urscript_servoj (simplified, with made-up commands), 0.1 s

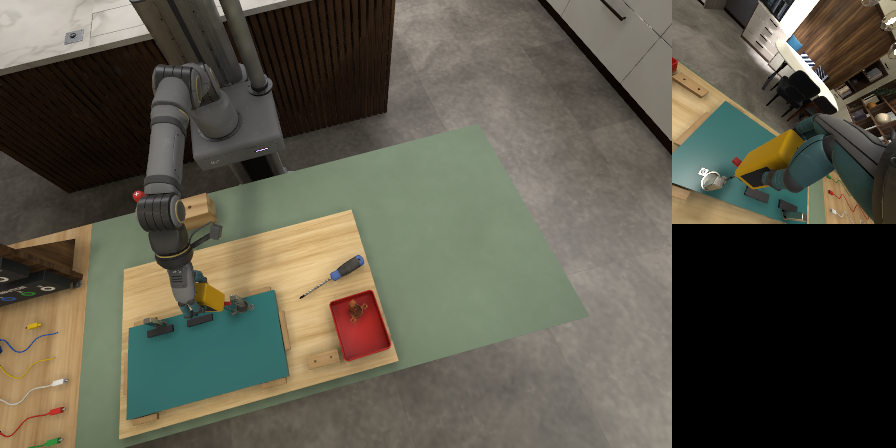R joints -8 44 -22 53 10 48 8, 677 -45 1087, -1 -2 -100, 97 -26 0, 36, tips 13 14 105, 18 62 105, 3 63 105. Torso joints 582. Base. Camera 919 245 1774, -43 4 -90, 25 96 -8
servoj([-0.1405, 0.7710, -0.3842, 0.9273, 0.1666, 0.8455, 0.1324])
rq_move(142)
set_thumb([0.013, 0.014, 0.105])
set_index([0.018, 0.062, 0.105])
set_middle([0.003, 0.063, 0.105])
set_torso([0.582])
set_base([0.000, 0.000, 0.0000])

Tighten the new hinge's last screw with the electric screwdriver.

servoj([-0.1447, 0.7740, -0.3844, 0.9446, 0.1655, 0.8318, 0.1349])
rq_move(190)
set_thumb([0.016, 0.048, 0.094])
set_index([0.017, 0.041, 0.098])
set_middle([0.003, 0.052, 0.102])
set_base([0.000, 0.000, 0.0002])
